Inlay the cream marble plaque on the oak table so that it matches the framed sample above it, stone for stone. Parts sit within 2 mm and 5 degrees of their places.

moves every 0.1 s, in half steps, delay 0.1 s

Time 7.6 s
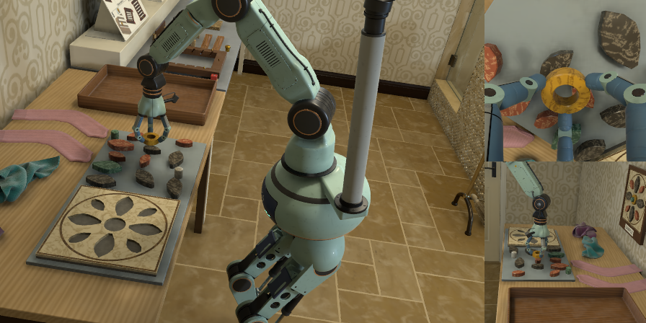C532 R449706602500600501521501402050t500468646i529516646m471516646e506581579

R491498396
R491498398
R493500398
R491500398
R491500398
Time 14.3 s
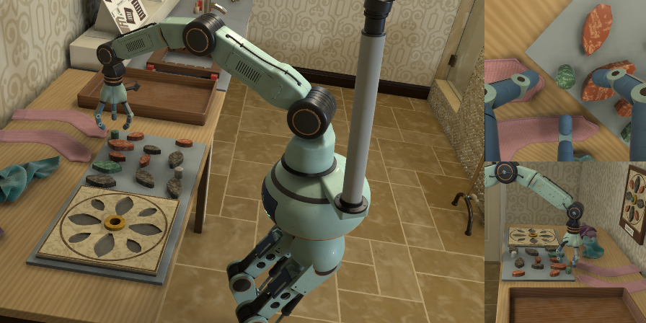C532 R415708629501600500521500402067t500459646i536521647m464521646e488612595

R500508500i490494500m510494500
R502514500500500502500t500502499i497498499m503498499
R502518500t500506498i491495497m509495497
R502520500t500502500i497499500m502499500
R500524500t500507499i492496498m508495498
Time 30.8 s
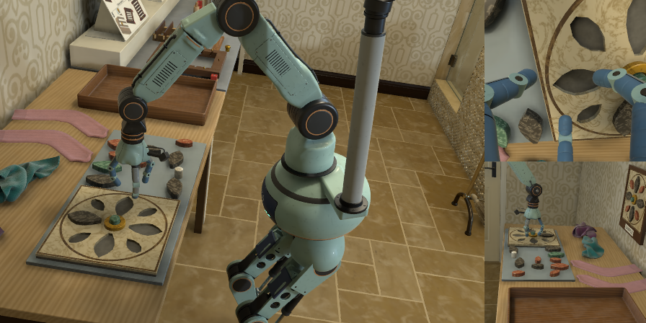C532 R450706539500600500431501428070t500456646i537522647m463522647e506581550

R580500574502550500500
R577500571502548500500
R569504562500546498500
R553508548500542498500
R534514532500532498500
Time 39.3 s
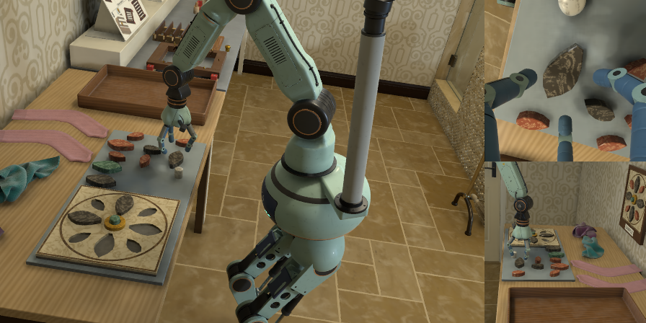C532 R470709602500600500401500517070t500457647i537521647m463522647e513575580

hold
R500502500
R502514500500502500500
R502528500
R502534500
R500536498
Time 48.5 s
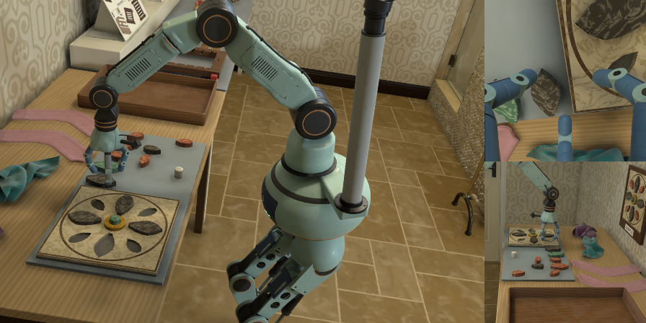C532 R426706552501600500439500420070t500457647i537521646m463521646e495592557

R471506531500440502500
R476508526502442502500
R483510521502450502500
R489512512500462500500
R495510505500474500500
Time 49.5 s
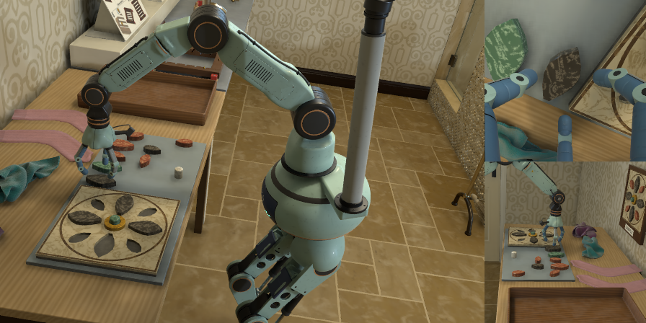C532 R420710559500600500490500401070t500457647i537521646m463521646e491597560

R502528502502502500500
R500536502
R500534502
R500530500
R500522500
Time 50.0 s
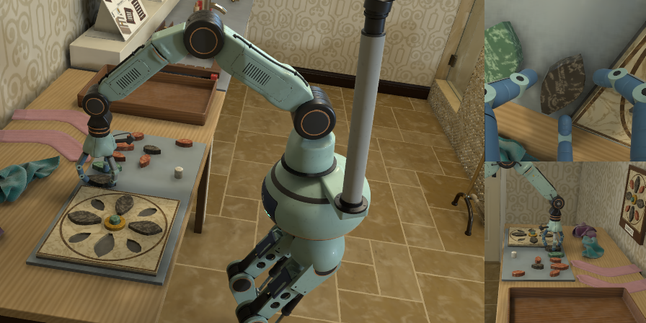C532 R420718559500600501489501401070t500457647i537521646m463521646e488601560

R500512500
hold
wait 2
Rt500512499i490494500m510495500
Rt500504499i496498499m505498499
Rt500504500i497498500m503499500
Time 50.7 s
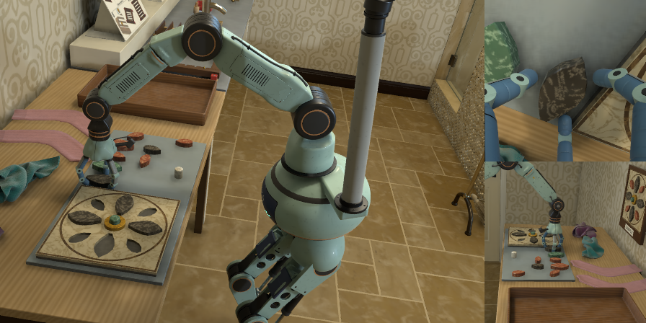C532 R420720559500600501489501401061t500462647i534519646m467519647e487602560

Rt500505500i496498500m504498500
Rt500504501i497498501
Rt500505500i496498500
Rt500503499
Rt500508497i491495497m509494497
Rt500513495i485491494m515491494
Rt500514496i484490494m516490494
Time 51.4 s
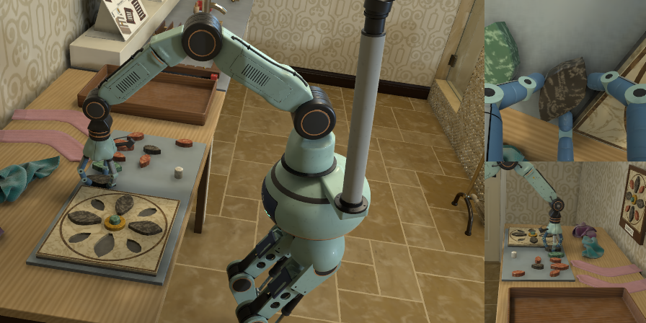C532 R420720559500600501489501401051t500466646i529518646m471517646e487602560

R500492500t500514496
R500482500i486490495
R500466498500506500500i487490495
R502448492500514500500m514490495
R506442473500526500500
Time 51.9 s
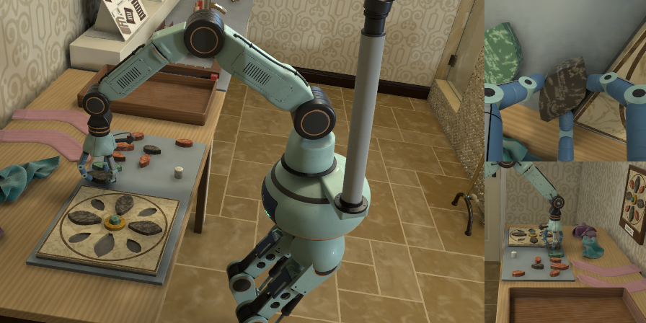C532 R420714559500600501486501401050t500466646i528517646m472517646e489600560

R514452442500538500500
R521470419500546500500
R524484405500552500500i487489495m513489494
R523494403500554500500
R525498403498556500500
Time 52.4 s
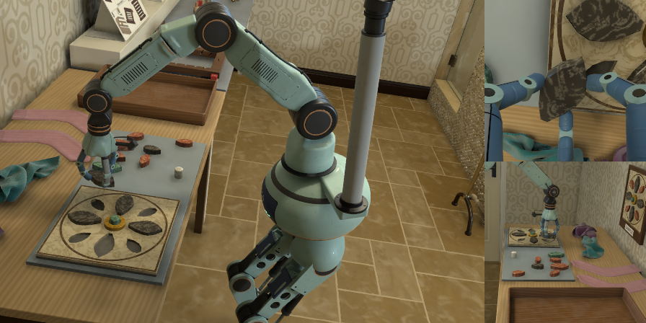C532 R425705540499600501448501415050t500466647i528517646m472517646e495593553

R524500405498554500500
R525500403498554500500
R525500403498554500500
R524500405498554500500i488489495m512489495
R524500405500554500500
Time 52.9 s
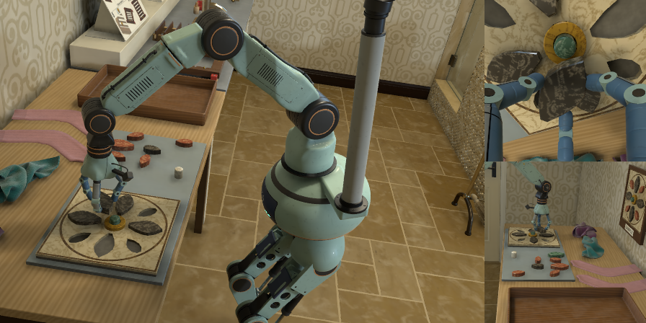C532 R431705513500600501412500452050t500466647i528516646m472517646e498593540

R523504403500554500500
R520512416498552500500
R516522436498548500500
R511526457498540500500
R507526479498528500500
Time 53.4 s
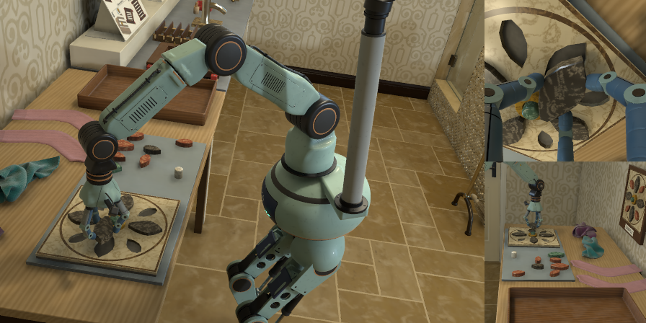C532 R437710490500600501400500502050t500466647i528516646m472517646e499599527

R502518492498516500500m511488495
R500508500500508500500
hold
hold
hold
R498506502498500498500
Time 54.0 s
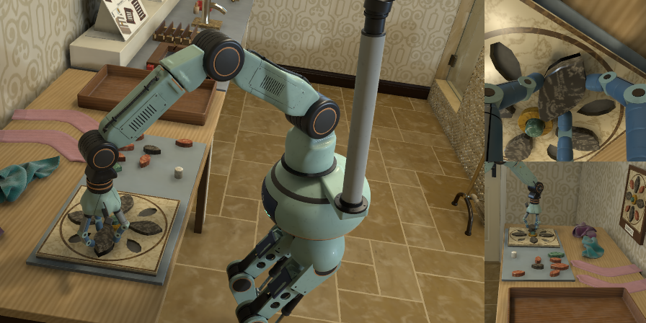C532 R437712489500600500400500510050t500466647i528516646m472516646e498601526

R498514502
R500514502498500498500t500515495i489489495
R500510500
R500510500
R500510500
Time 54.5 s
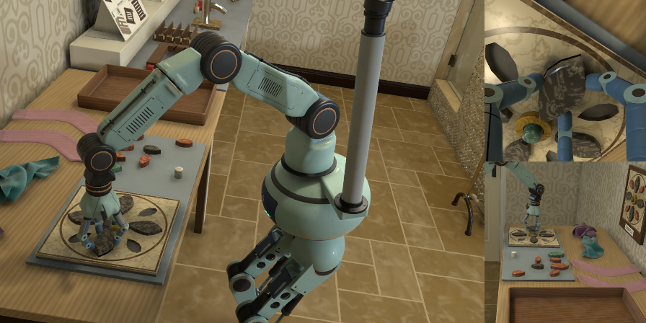C532 R437715489502600499401502510050t500465647i528516646m472516646e497603526

R500508500
R500506500
R502504500
hold
Ri490489496m510488496
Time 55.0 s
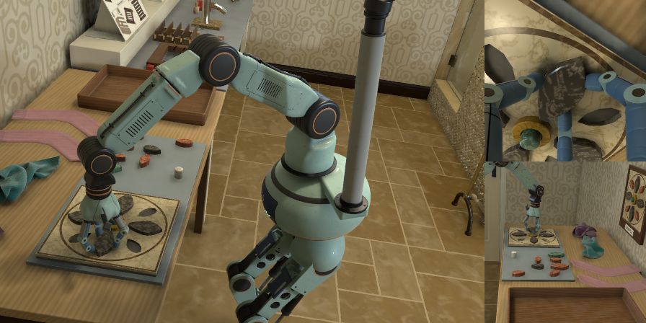C532 R437717489502600499400502510050t500465647i528516646m472516646e496604526

hold
R500502500t500512496i492492497m508492497
Rt500504499i497497499m503497499
R500500500t500499500i501501500m499501500
Rt500497500i503502500m497502500
R500496500t500496500i504503500m495503500
R500486500t500494500i507504501m493504501
R500474502t500496500
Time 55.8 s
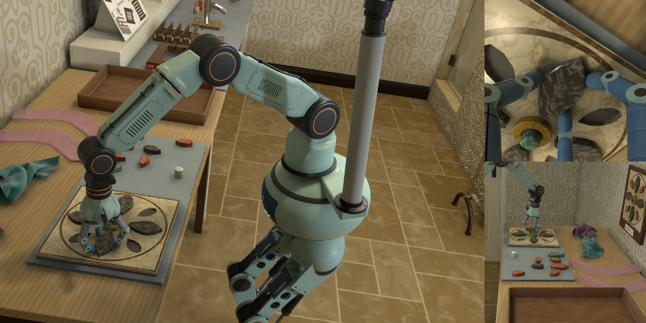C532 R437716489502600499400502510058t500461647i531518646m469518646e497603526

R501460516t500498500
R503454535i501501500
R505464564500502500500
R507476593
R507488602500502500500
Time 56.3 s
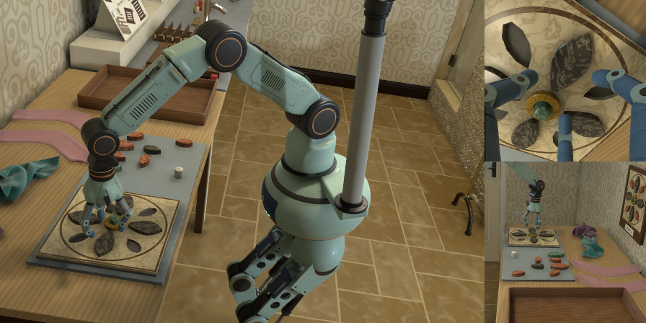C532 R438707500501600499401502510067t500458647i536521647m465521646e500593535

R508496606502504500500
R508500606502504498500
R508500606
R508500606502502500500
R509500604502504500500
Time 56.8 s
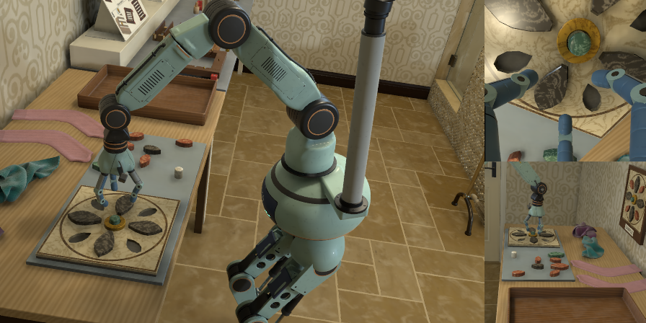C532 R440706529502600499401502513067t500458647i536521647m465521646e502585549

R507500604
R507500604502502500500
R507500604502504500500
R509500604
R509500604500502500500
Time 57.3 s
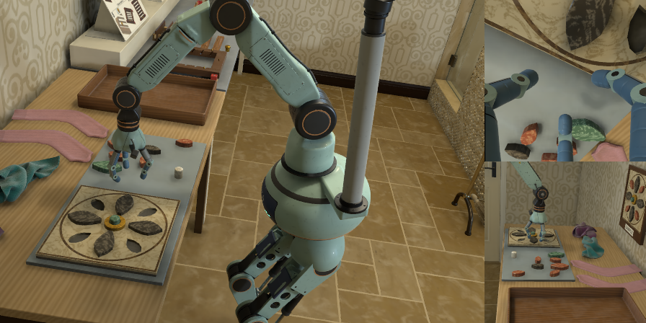C532 R442706558501600499401501516067t500458647i536521647m465521646e503582561

R508500606502504500500
R509500604
R509502602502502500500
R506506587
R504510570502504500500
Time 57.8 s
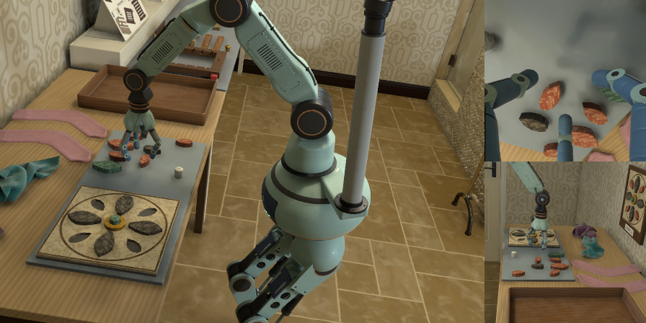C532 R445706587501600499402501518067t500458647i536521647m465521646e503582574

R503516544
R503518523
R502510511
hold
hold
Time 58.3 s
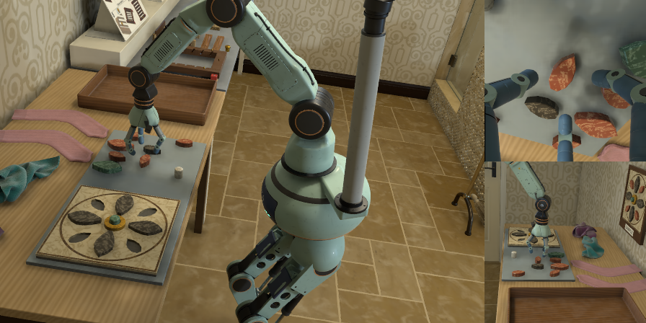C532 R446710595501600500402501520067t500458647i536521647m465521646e502584577

hold
R500514498t500506500i496497500m504498500
R500528498
R500536498500500502500t500506500i496497500m504497500
R500536498t500503499
R502530498t500507498i492496498m508495498
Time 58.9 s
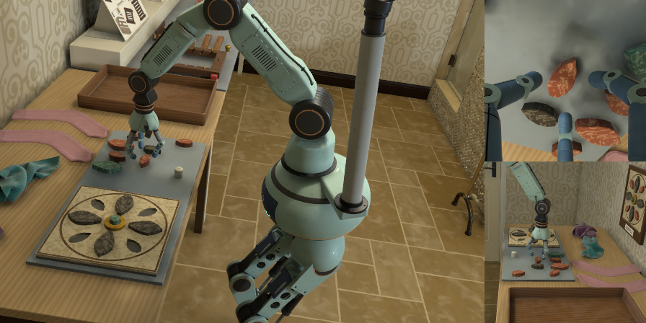C532 R446716595500600500402500520057t500464647i532518647m468518647e499588578

R500520500t500504499i496498499m504498499
R500510500t500499500i499500500m500500501
R500504500t500497501m497502501
hold
hold
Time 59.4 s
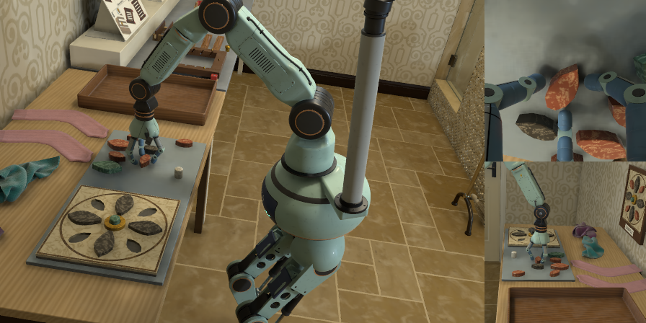C532 R446720595500600500402500520052t500466646i529517646m470517647e498589578

Rt500505500i495497500m505497500
Rt500502500i499499500m502499500
Rt500505499i493496498m507496498
Rt500505500i496498500m504498500
Rt500504500
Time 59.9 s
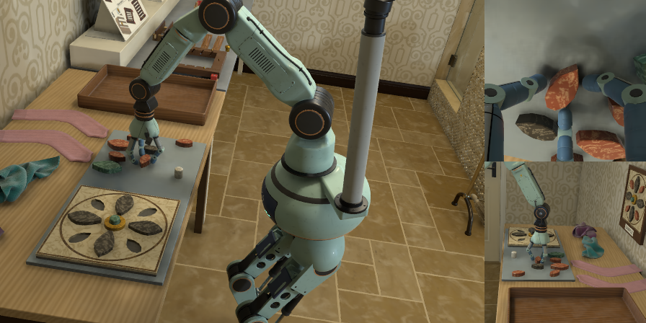C532 R446720595500600500402500520043t500469646i525514646m474515646e498589578

Rt500504501i498499501m502499501
Rt500499500i497498500m503498500
Rt500502499i498499499
Rt500507498i492495497m508495497
Rt500510496i490494495m510494495
R500498500t500509497i490494496
R500488500t500510497i491493496m509494496
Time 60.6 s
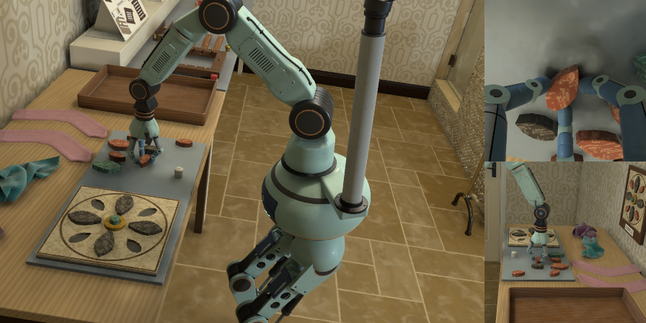C532 R446720595500600500402500520033t500474646i520513645m480512646e498589578

R500472500500498500500i493493497m507494497
R497454493500494500500
R492442480500488500500m508493497
R483450447500480498500t500512496i491492496m509492496
R473464417500472498500t500513495i490491495m511491495
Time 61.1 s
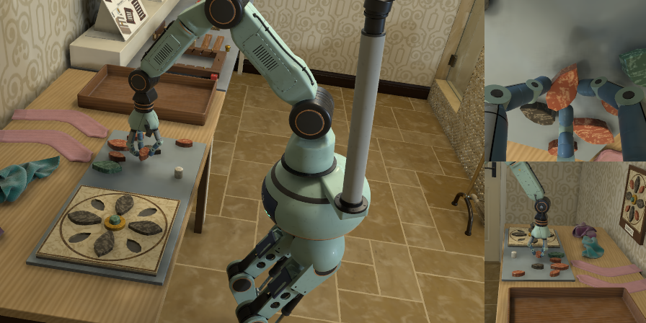C532 R445710593500600500401500515031t500474647i519512645m481512645e502584576

R466480401500468498500t500514494i489490494m511490494
R464494398500468498500
R465500394500468498500
R465500396498468498500
R463500394498466500500
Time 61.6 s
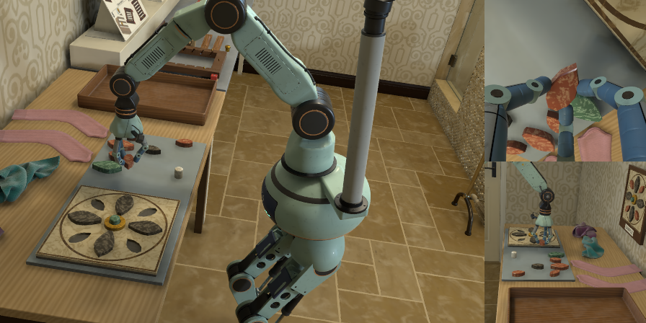C532 R435705564502600501401502483031t500474646i518512645m482512645e499586561

R465502394500466500500
R467502397500466498500i490489494m510489494
R466504401498468498500
R471516416498470500500
R478524438498472500500
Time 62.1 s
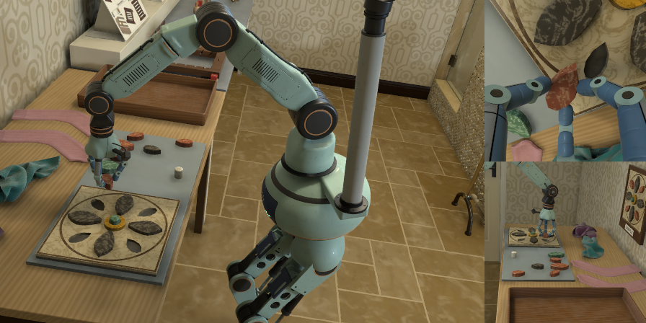C532 R426706536503600502412504453031t500474646i518512645m481511645e493595548

R487526463498478500500i491489495m510489494
R495524483500486500500
R499514496
R500506500498498502500
hold
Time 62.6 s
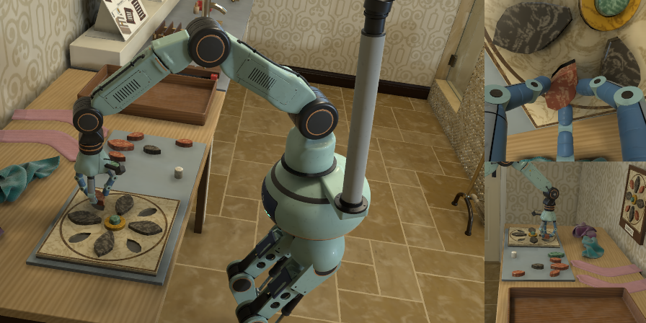C532 R423712529503600503419504441031t500473646i518511645m481511645e491600545

Ri492490495m509489495
hold
R498508502
R495514503498500498500
R497514503
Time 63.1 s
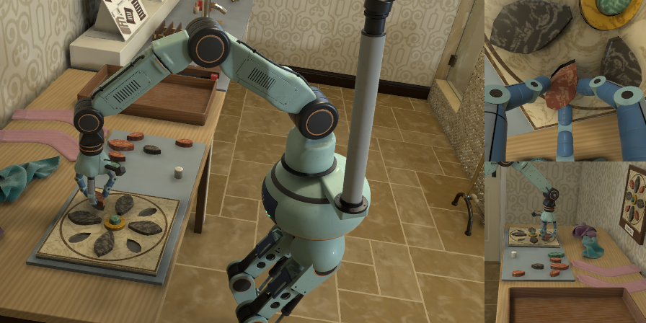C532 R423714530503600501420503441031t500473646i518511645m481511645e490601546

R500510502
R500512498
R500512498
R500510500
R500508500
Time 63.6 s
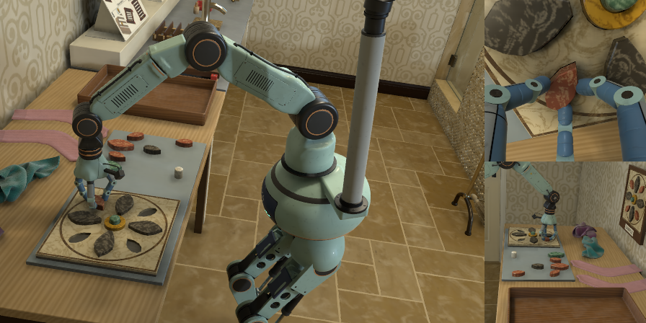C532 R423717530504600501420504441031t500473647i519511645m481511645e489603546

R500504500t500515494i493490496m508489495
hold
hold
Rt500508497i496495498m504494498
Rt500499500i499500500m501500500
R500498500t500498500i502501500m498501500
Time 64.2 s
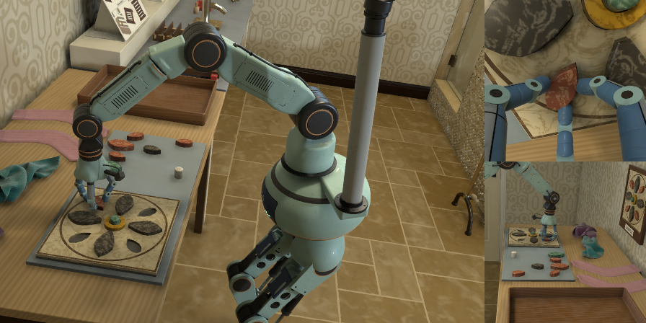C532 R423717530504600501419503441031t500473647i519511645m481511645e489604546

R500496500t500496500i504502500m496502500
R500486500t500493500i509505500m490505500
R499476504t500493500i510505501m490505501
R501464515500496500500t500497500i507504501
R500456531500490500500
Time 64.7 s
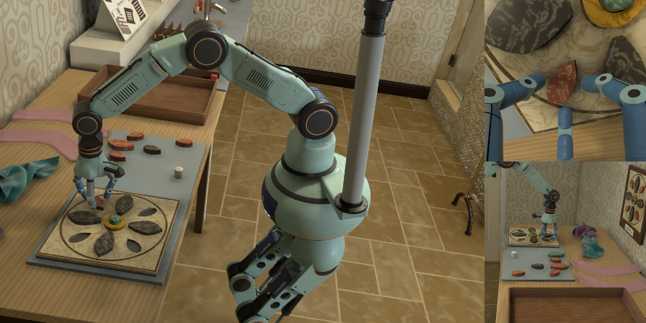C532 R423714530503600501419503441048t500465647i526515646m474515646e490602546

R500462559500486500500
R498474585500482500500
R499488594500478500500
R500496598500476502500
R499500600500476502500
